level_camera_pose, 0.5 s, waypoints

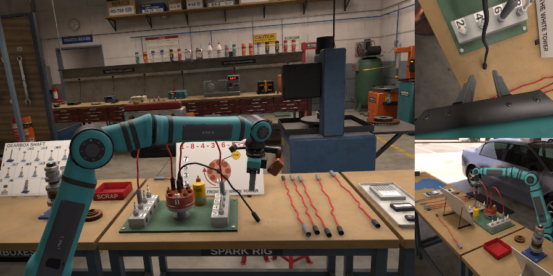R 138 447 1118, -10 99 13, 20 -11 97, 38. Base. Camera 598, -2 22 97, 100 7 0
R535612530490599513520489597038 B500500500

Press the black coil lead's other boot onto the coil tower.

R535614530490599511523491597038
